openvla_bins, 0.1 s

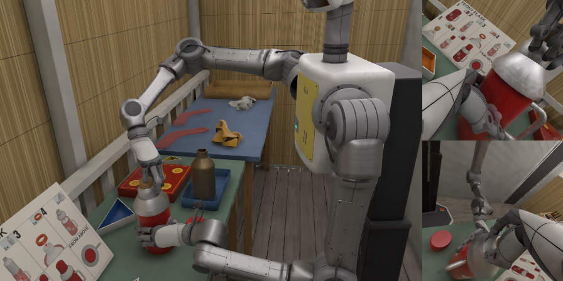R -176 134 1063, 3 93 38, 46 32 -83, 37, tips 15 27 132, 25 71 133, 11 90 135, -11 48 64. L -178 272 1115, -39 -4 92, 89 -25 37, 100, tips 9 7 133, 22 -113 134, 6 -107 135, -12 -106 131. Base. Camera 773, -4 -92 -39

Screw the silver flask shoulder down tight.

128 128 128 128 128 128 184 127 124 128 128 135 128 127 132 128 128 128 129 128 128 128 128 128 128 210 128 128 128 128 128 128 128 128 128 128 128 128 128 128 128
